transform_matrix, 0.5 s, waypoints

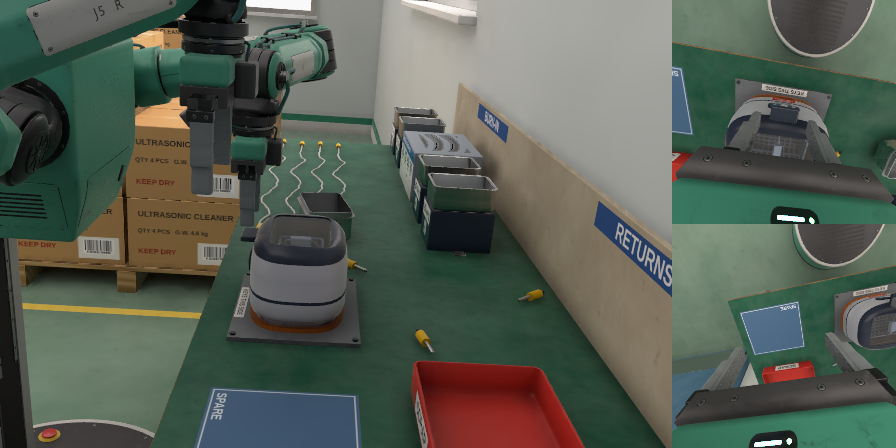R 391 -427 308, 0 0 -100, 0 100 0, 110. L 400 -133 163, 0 0 -100, 0 100 0, 62. Base. Camera 514 -1155 504, 2 94 -33, 100 0 7
right matrix: -1.000 0.000 -0.002 0.391 0.000 1.000 0.002 -0.427 0.002 0.002 -1.000 0.308; gripper: 0.110
left matrix: -1.000 -0.001 -0.004 0.400 -0.001 1.000 0.003 -0.133 0.004 0.003 -1.000 0.163; gripper: 0.062
base: 0.000 0.000 0.000

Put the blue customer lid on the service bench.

left matrix: -1.000 -0.010 -0.005 0.400 -0.010 1.000 0.004 -0.132 0.005 0.004 -1.000 0.129
